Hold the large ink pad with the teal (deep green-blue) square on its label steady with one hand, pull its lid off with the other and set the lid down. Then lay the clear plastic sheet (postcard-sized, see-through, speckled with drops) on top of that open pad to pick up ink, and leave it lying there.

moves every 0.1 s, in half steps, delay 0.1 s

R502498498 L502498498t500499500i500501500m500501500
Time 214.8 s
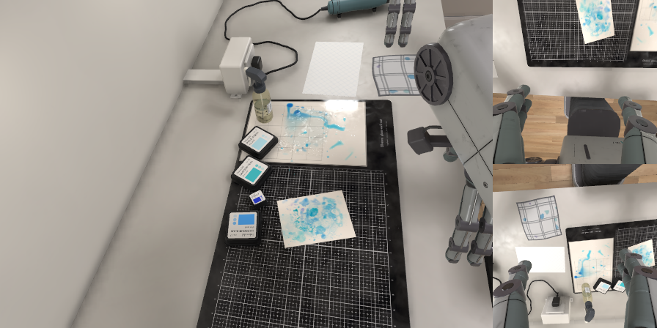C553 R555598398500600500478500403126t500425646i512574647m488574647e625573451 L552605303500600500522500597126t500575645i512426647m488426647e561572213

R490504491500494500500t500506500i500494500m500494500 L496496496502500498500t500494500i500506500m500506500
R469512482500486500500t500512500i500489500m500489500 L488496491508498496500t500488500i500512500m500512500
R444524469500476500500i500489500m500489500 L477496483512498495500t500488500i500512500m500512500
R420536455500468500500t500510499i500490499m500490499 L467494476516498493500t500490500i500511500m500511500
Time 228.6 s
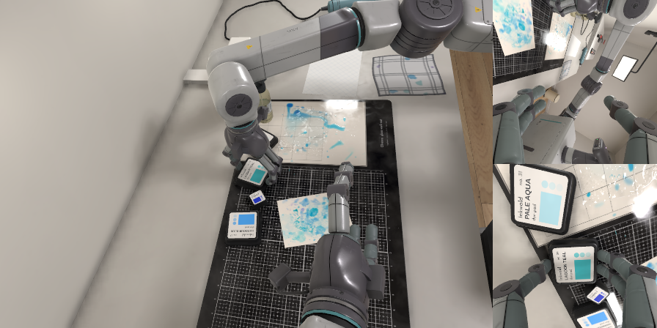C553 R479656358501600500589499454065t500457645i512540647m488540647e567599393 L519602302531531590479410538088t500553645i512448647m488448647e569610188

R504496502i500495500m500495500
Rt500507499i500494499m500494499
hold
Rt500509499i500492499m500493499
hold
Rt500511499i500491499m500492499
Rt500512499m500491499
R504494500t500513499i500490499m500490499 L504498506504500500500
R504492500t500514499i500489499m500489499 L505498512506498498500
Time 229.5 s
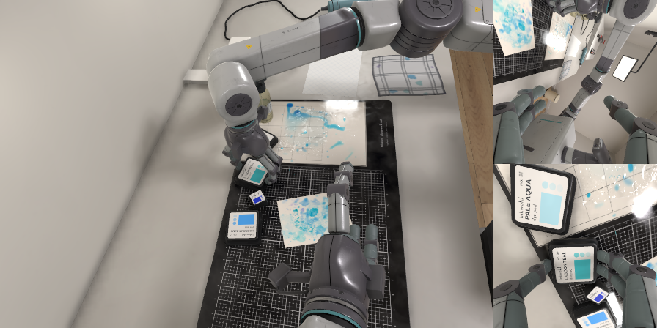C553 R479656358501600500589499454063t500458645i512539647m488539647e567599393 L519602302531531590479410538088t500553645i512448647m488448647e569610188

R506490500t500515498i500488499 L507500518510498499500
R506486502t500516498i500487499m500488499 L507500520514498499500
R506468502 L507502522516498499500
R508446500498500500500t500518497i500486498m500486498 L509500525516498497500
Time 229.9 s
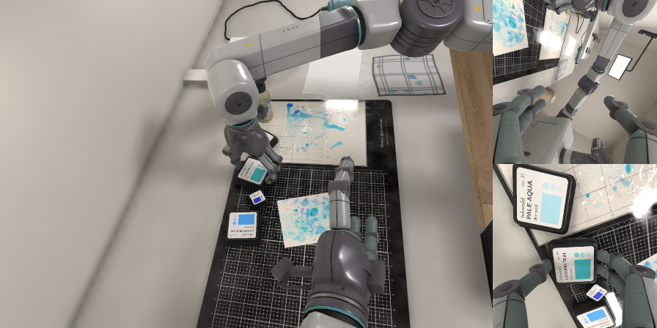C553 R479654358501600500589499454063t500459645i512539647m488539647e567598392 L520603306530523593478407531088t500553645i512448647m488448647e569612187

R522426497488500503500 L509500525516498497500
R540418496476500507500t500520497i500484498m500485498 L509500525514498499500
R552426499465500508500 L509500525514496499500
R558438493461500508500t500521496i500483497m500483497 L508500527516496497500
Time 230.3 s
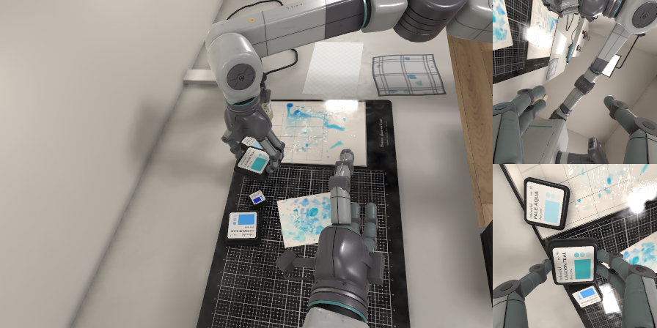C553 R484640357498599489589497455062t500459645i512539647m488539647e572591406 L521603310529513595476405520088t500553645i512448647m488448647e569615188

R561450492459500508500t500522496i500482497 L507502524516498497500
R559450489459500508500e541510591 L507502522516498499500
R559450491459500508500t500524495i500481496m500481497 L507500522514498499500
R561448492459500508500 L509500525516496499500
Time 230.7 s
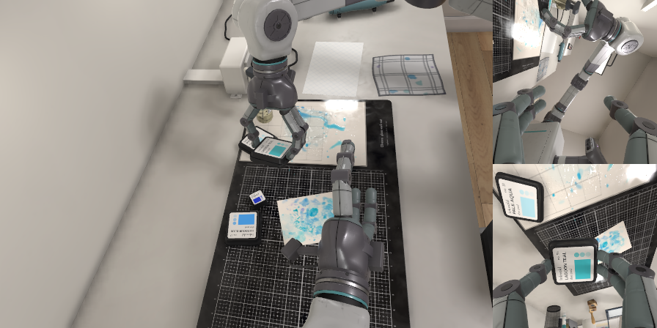C553 R495629354492592462589490456062t500459645i512539647m488538647e582591426 L522604315527502596474404509088t500553645i512448647m488448647e568618188

R558450493459500508500t500526494i500479496m500480496 L509498525516498499500
R558452493459500508500 L509500523516498497500e489514511
R559452491459500508500t500528494i500478496m500479496 L507502524514498497500
R557452489461500508500 L509500525514496497500
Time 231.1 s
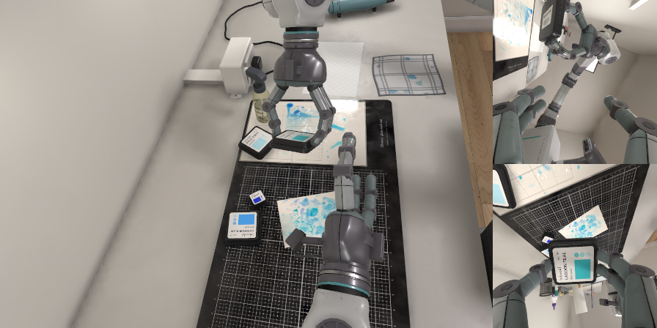C553 R506619352486578439590484459062t500459645i512538647m488538647e592597441 L523604320525490596472404498088t500553645i512448647m488448647e567621189

R557454489461500508500 L509502525514498499500
R557454491461500510500 L505502522516498499500
R557452491461498510500 L507500522516498499500
R557454489461498508500 L509500523514496497500
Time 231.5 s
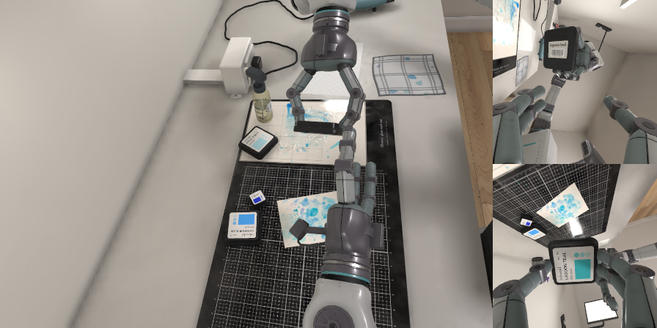C553 R518609349481557420591480464062t500459645i512538647m488538647e602606450 L524605325524480595471405487088t500553645i512448647m488448647e565626192

R551458489465500508500 L507498520514496497500
R543466492470500506500 L505500516512498499500
R532472494478500505500 L503500512508498498500
R522480495484498503500 L504500508506498498500
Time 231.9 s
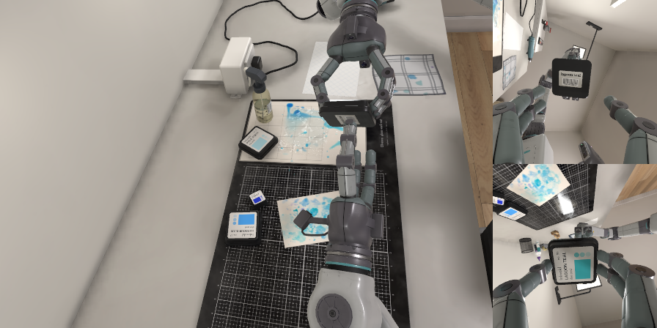C553 R527601347479536409592477469062t500459645i512538647m488538647e609613455 L525605329522471593470407478088t500553645i512448647m488448647e564631194

R514486497 L504498504
R508496498496500500500 L504498502
hold
hold
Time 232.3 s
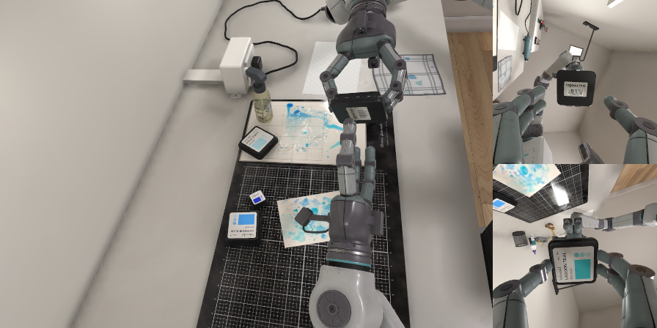C553 R529599346479531407593476471062t500459645i512538647m488538647e611614456 L525605330521469593469408476088t500553645i512448647m488448647e564632195

hold
hold
R500496498 L502498498
R498496496 L502498496
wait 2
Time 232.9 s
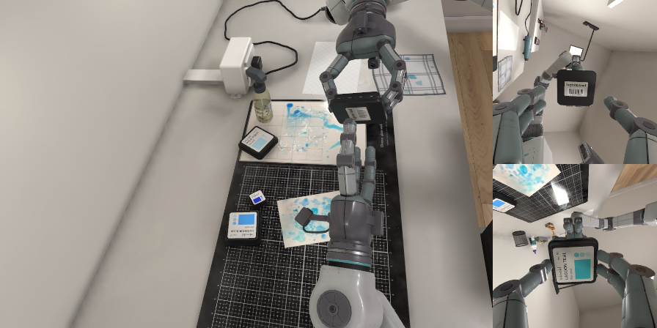C553 R529599346479531407593476471062t500459645i512538647m488538647e610614456 L525605329521469593469408476088t500553645i512448647m488448647e564632194

hold
L505492516500502500500
L508486533e473500524
Re496500498 L510484543500502502500
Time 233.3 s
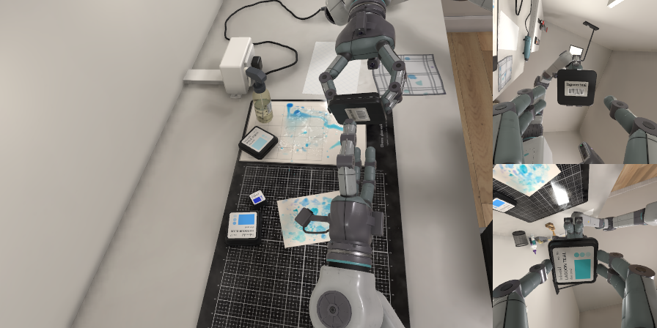C553 R529599346478531407593476470062t500459645i512538647m488538647e610614456 L525604331522469593469408476088t500553645i512448647m488448647e562632196

L510486539
L510484531
L509490523
hold
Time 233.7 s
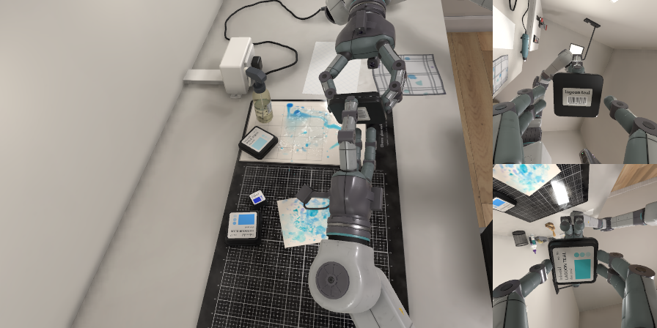C553 R529599346479531407593476471062t500459645i512538647m488538647e610614456 L527602339522469593470408477088t500553645i512448647m488448647e558632201

L502496504
R502496498
Lt500493500i500505500m500505500
Lt500487500i500511500m500511500
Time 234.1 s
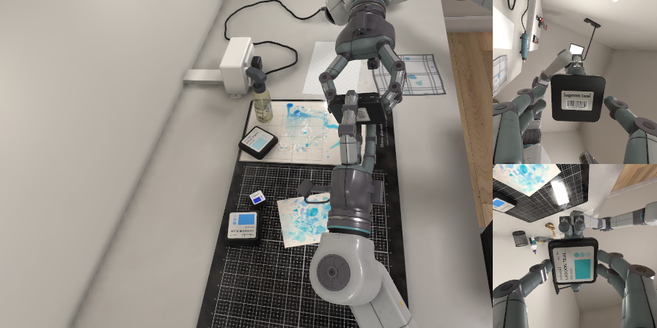C553 R529599346478531407593476470062t500459645i512538647m488538647e610614456 L527602340522469593470408477086t500552646i512449647m488449647e558632201

Li500511500m500511500
Lt500503500i500512500m500512500
Li500502500m500502500
Lt500493500i500506500m500506500
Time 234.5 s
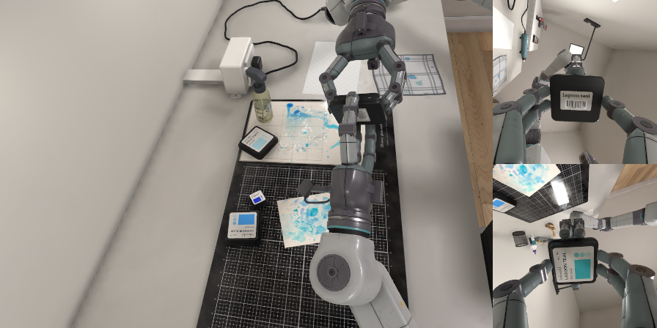C553 R529599346478531407593476470062t500459645i512538647m488538647e610614456 L527602340522469593470408477074t500550646i512459647m488459647e558632201

Lt500478498i500510499m500510499
Lt500471496i500519497m500519497
Lt500474496i500520496m500520496
Lt500472495i500524495m500524495
hold
Li500523496m500523496
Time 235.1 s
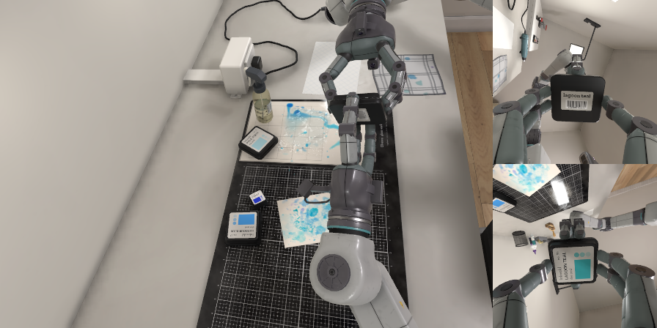C553 R529599345479531407593476470062t500459645i512538647m488538647e610614456 L527602340522469593470408477070t500547645i512460647m488460647e558632201

Lt500471495
R504496504
R505494510
R505492516
R507488520500500502500
R506486526
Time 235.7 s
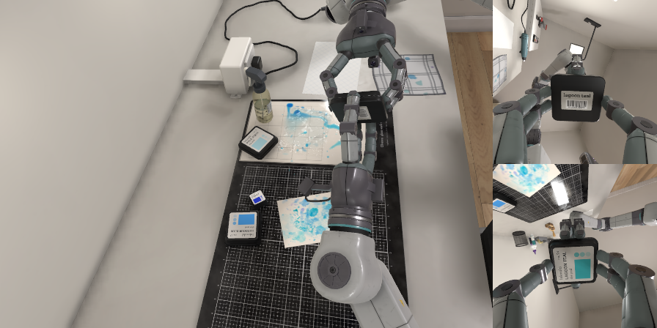C553 R529599347479531407593476471062t500459645i512538647m488538647e611614456 L527602340522469593470408477070t500547645i512460647m488460647e558632201

R508486531
R510488531
R512486539
R513496547508500496500
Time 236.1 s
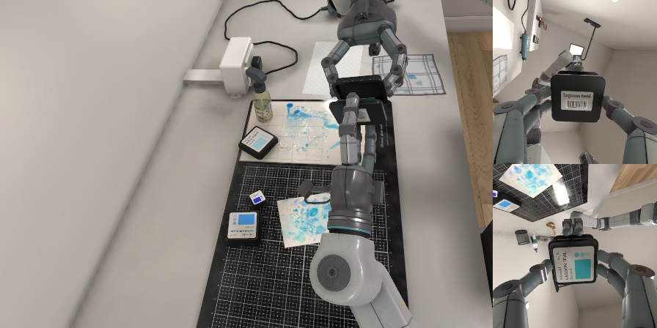C553 R531597354478531407593477470062t500459645i512538647m488538647e616614459 L527602340522469593470408477070t500547645i512460647m488460647e558632201

R517516547522500495500
R520534537532498494500
R518544527537498492500
R517550521539500490500
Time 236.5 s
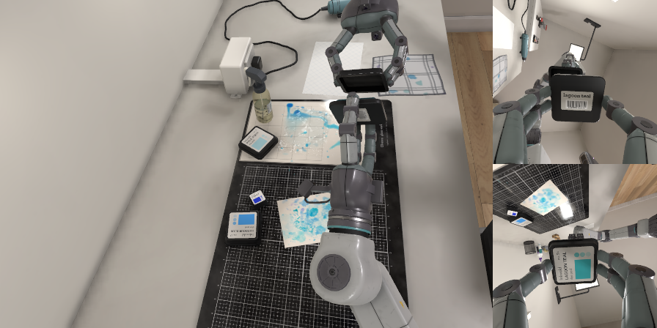C553 R534603363481549415592479467062t500459645i512538647m488538647e619610460 L527602340522469593470408477070t500547645i512460647m488460647e558632201

R515548517539500492500
R515550517539500492500e488474493
R515550517539500492500e488474493
R515548519537500492500
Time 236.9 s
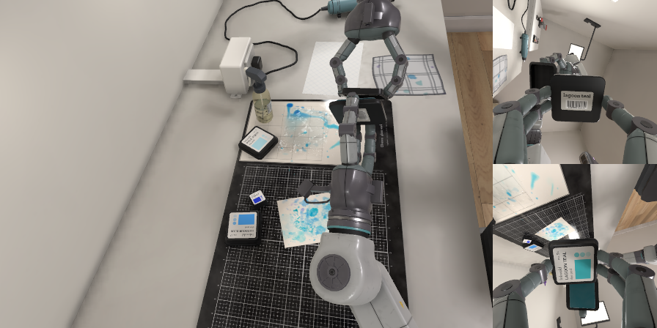C553 R537615367484571431591483461062t500459645i512538647m488538647e619605459 L527602340522469593469408477070t500547645i512460647m488460647e558632201

R515548517537500492500
R517548517537500492500
R517548515537500492500
R515548517537500492500
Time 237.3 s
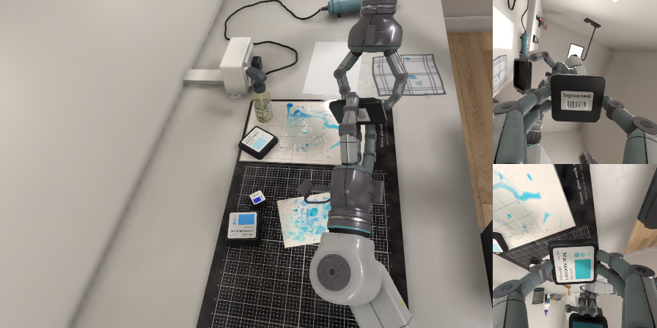C553 R540626371489587451590488458062t500459645i512538647m488538647e616602458 L527602340522469593470408477070t500547645i512460647m488460647e558632201

R515550517539500492500
R515552517539500492500
R515552517539500492500
R515552517537500492500e471482480
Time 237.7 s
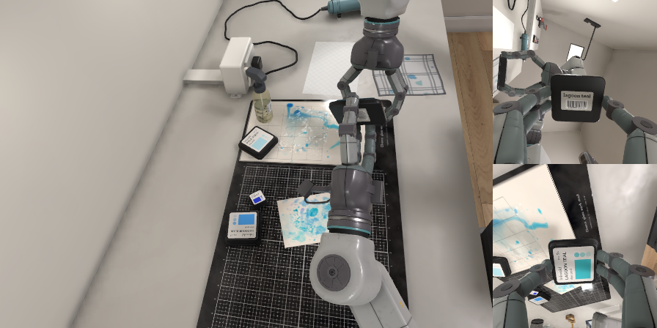C553 R543637376494597476589494455062t500459645i512538647m488538647e612599455 L527602340522469593470408477070t500547645i512460647m488460647e558632201

R515554515537500492500
R513558515532500494500
R511560511522500495500
R508554506514500497500
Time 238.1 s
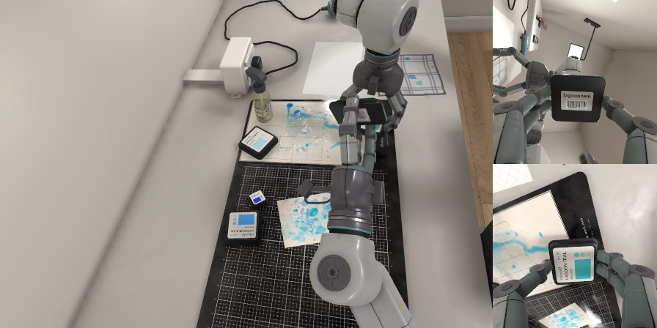C553 R545649379499600497589500455062t500459645i512538647m488538647e607597452 L527602340522469593470408477070t500547645i512460647m488460647e558632201

R504542502
R502528500
R502518500
R502508500t500514498i500488498m500489498
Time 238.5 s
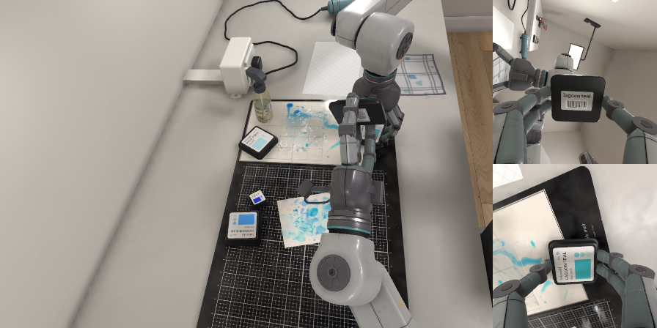C553 R546657380500600500589500455062t500459645i512538647m488538647e606599452 L527602340522469593470408477070t500547645i512460647m488460647e558632201

Rt500499500i500499500m500499500
Ri500501500m500501500
Rt500499500i500502500m500502500
Rt500499500i500503500m500503500
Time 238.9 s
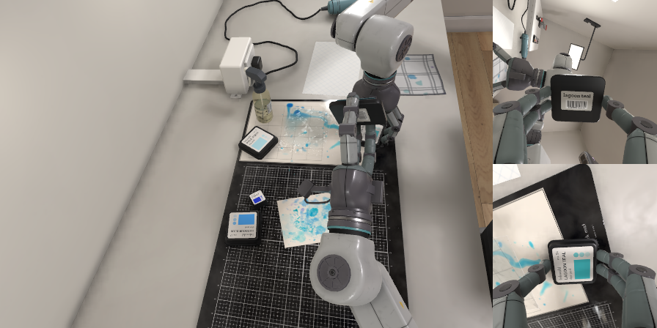C553 R546657380500600500589500455066t500457645i512540647m488540647e606600452 L527602340522469593470408477070t500547645i512460647m488460647e558632201

Rt500498500i500503500m500503500
Rt500493500i500509500m500509500
Ri500510500m500510500
Rt500496500i500510500m500510500
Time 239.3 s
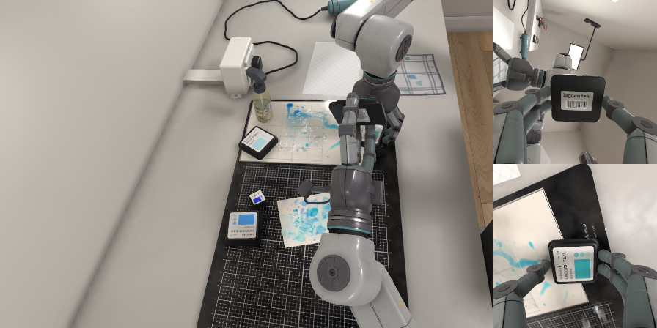C553 R546657380500600500589500455077t500451646i512546647m488546647e606600452 L527602340522469593470408477070t500547645i512460647m488460647e558632201

Ri500507500
Rm500502500
Rm500498500
Ri500501499m500497500
Ri500500499m500497500
Ri500498500
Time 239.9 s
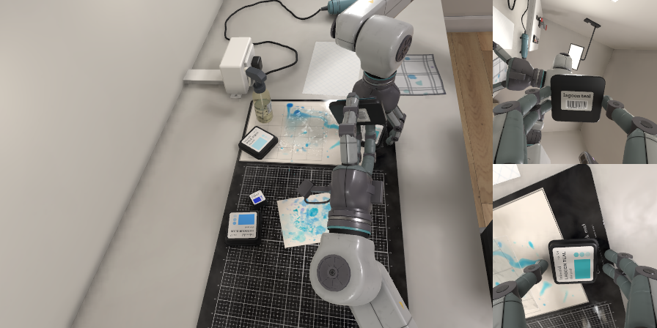C553 R546657379500600500589500455083t500451646i512552646m488550647e606600452 L527602340522469593470408477070t500547645i512460647m488460647e558632201

R502488500t500495500i500502500m500504500
R502472500i500501501
R498446496494500502500e502486498
R495422488482500505500m500501500e512482503
R491416481472500506500
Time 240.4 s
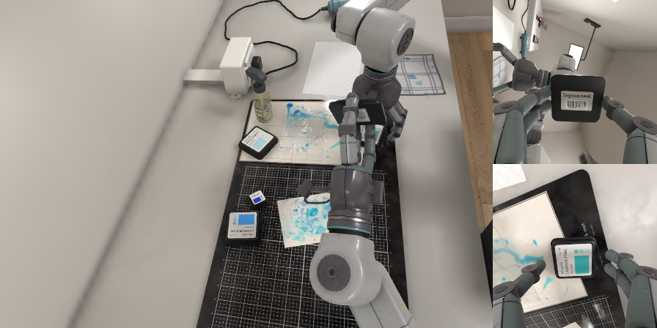C553 R545650379499600497589500455089t500446646i512553647m488553647e608597452 L527602340522469593470408477070t500547645i512460647m488460647e558632201

R489428477465500508500
R487438477461500508500
R487442477461500508500
R487442475461500508500
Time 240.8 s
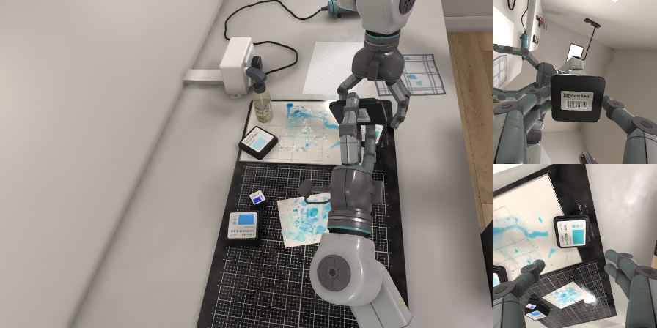C553 R542636374494596473589494455090t500446646i512553647m488553647e612599455 L527602340522469593469408477070t500547645i512460647m488460647e558632201

R487444475461500508500
R487444475461500510500
R487446475461500510500
R487446475461500508500
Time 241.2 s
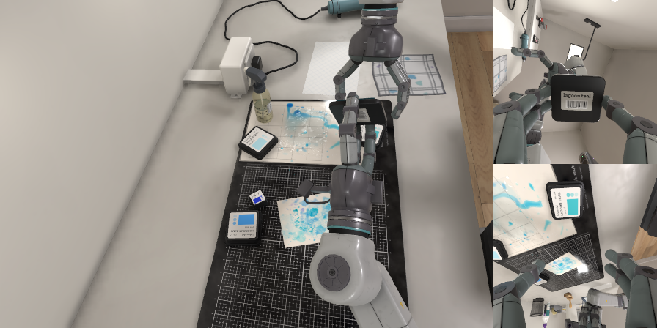C553 R539624368488585448590488458090t500446646i512553647m488553647e615603457 L527602340522469593470408477070t500547645i512460647m488460647e558632201

R485446475461500508500
R487446475461500508500
R488446473461500510500e504518504
R487446475461500510500
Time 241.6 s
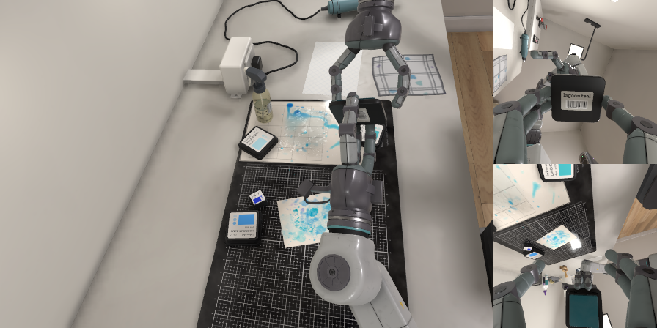C553 R536613363484567428591482462090t500446646i512553647m488553647e617607459 L527602340522469593470408477070t500547645i512460647m488460647e558632201

R488444473461500510500
R486446471461500508500
R484448463461500508500
R485462455467500508500
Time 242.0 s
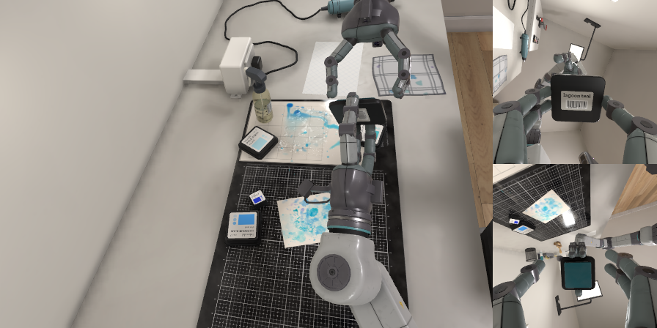C553 R532602357480544413592478468090t500446646i512553647m488553647e615611459 L527602340522469593470408477070t500547645i512460647m488460647e558632201

R485482445478502505500
R489498445488500503500
R493506453
R496506470
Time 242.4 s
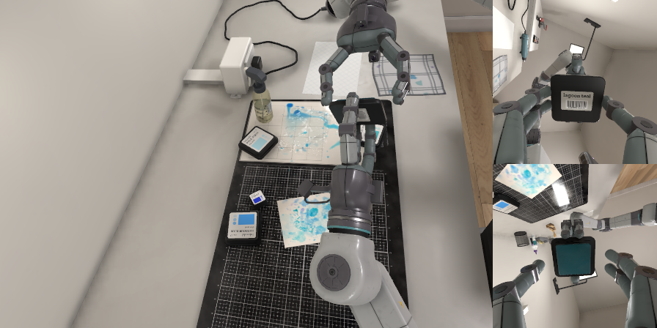C553 R529599347479532408593477471090t500446646i512553647m488553647e611614456 L527602340522469593470408477070t500547645i512460647m488460647e558632201

R497504480
R499500488
hold
hold
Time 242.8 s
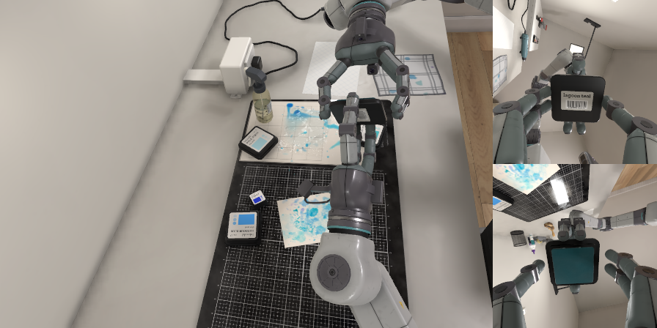C553 R528600343479531407593477471090t500446646i512553647m488553647e608615455 L527602340522469593470408477070t500547645i512460647m488460647e558632201

hold
Rt500506500i500496500m500495500
Rt500512500i500490500m500489500
R502498500t500512500i500489500m500488500
Ri500489500m500488500
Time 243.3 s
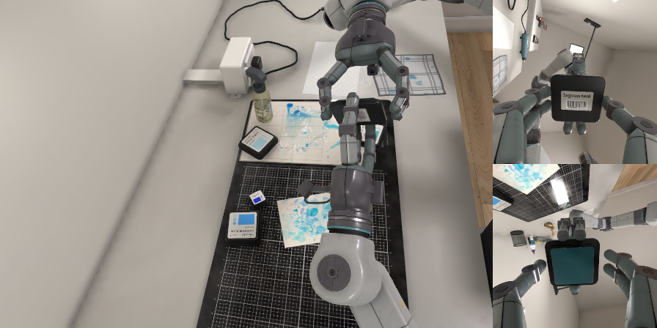C553 R528600343479531407593477471077t500452646i512547647m488547647e608615455 L527602340522469593470408477070t500547645i512460647m488460647e558632201

Rt500495500i500501500m500501500
Rt500501500i500499500m500498500
Rt500507500i500495500m500495500
Rt500515499i500489499m500488499
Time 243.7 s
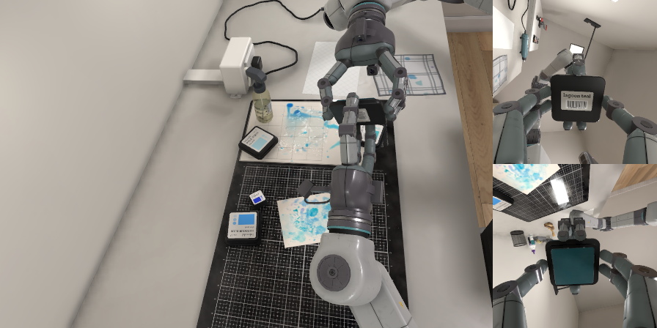C553 R528600343479531407593477471075t500452646i512544647m488543647e608615455 L527602340522469593470408477070t500547645i512460647m488460647e558632201

Rt500513499i500489499
Rt500514499i500488499m500487499
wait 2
Lt500485499i500512499m500512499
Lt500499500i500501500m500501500
Lt500501500i500499500m500499500
Lt500502500i500499500m500499500
Lt500502500i500498500m500498500
Lt500502500i500498500m500498500
Lt500504500i500493500m500492500
Lt500502500i500494500m500494500
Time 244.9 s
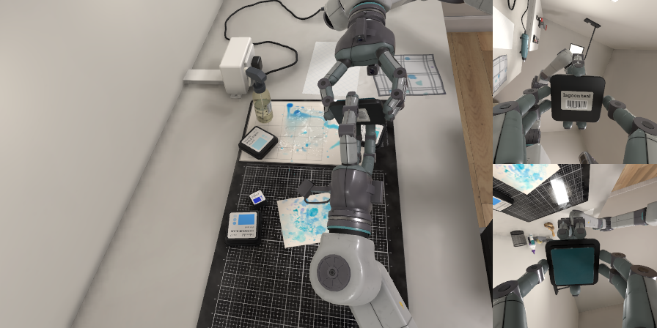C553 R528600343479531407593477471071t500454646i512542647m488542647e608615455 L527602340522469593470408477077t500550645i512456647m488457647e558632201

Lt500499500
Lt500498500
R505494512 L501500490
R508488533 L496506472
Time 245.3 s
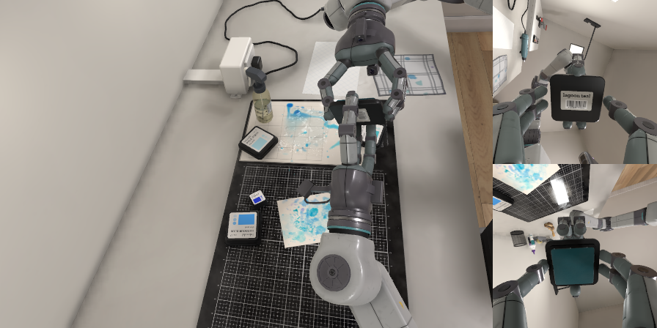C553 R528600343479531407593477471071t500454646i512542647m488542647e608615455 L527602340522469593470408477082t500551645i512451647m488451647e558632201

R499494546510500499500 L493510451494500502500
R478512541524500495500 L492508437484502505500
R458530528534498494500 L492502435475504509500
R449540513537498492500e452458467 L495498446473504510500
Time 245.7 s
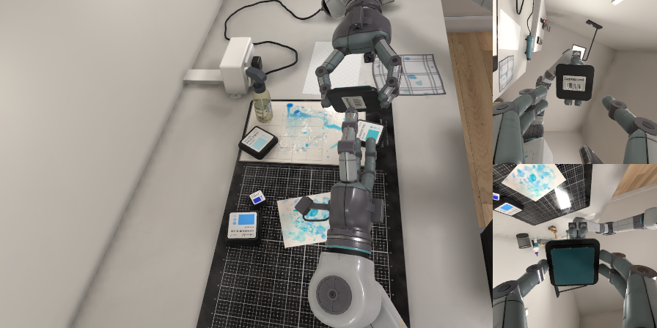C553 R526602351480541411592478469071t500454646i512542647m488542647e608611455 L525604330523476594471406483082t500550645i512451647m488451647e564626193

R448546507539498492500 L499494456471504510500
R450542505539500492500 L500490462469504510500
R450544505539500492500 L502490464469502510500
R448544505538500494500 L500490464469502512500
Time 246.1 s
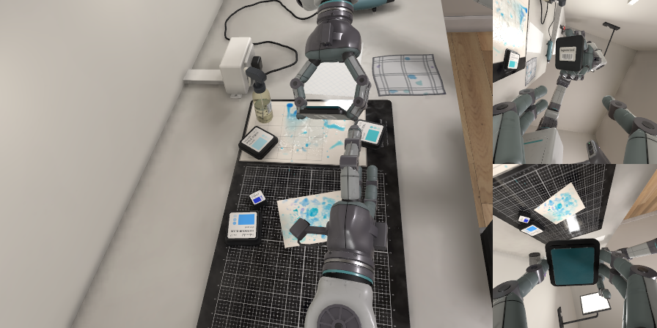C553 R515612353484564425592481465071t500454646i512542647m488542647e597602446 L524604321526498596478402504082t500550645i512451647m488451647e568618189

R450544505538498494500 L500492464471504512500
R450544505538498494500 L500490464469504512500
R448544505538498494500 L502490464469504510500
R450544505538500494500 L502488464469502510500e498470502
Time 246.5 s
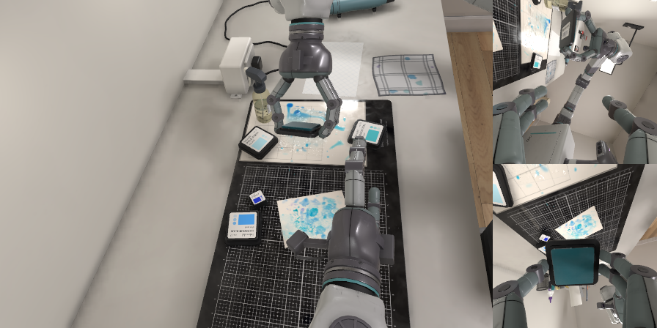C553 R504622355489582444591487462071t500454646i512542647m488542647e587596435 L524603313527520594487404524082t500550645i512451647m488451647e569612188

R450546505538500494500 L502490466469504510500e498466504
R450546505538498494500 L502490466471504512500e494472508
R448544505538498494500 L502488468469504512500
R448548505539500492500 L502492466469502510500
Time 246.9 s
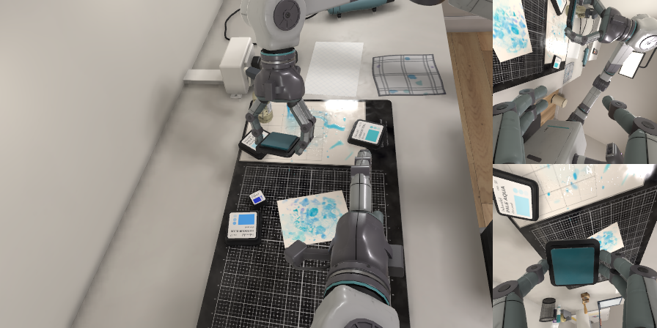C553 R493632356494595468592492460071t500454646i512542647m488542647e577592418 L524602305527541587495410544082t500550645i512451647m488451647e570606188

R450552505538500494500 L502490466469502510500
R452558505536498494500 L502490468471502510500
R462562504530498496500 L504488468469504512500
R478564503520498497500 L502490468469504512500
